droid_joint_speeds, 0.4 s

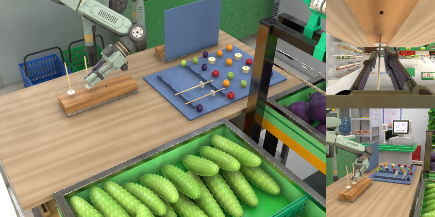R joints 44 118 -103 114 -115 108 -51, 758 -111 105, 36 -79 -49, 91 42 0, 20. Torso joints 589. Base. Camera 2050 -5 934, -78 10 -61, 14 99 -1

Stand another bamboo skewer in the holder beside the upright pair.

[-0.13, 0.04, 0.14, 0.01, 0.21, 0.14, 0.06, 0.83, 0.000, 0.000, 0.000, 0.000]
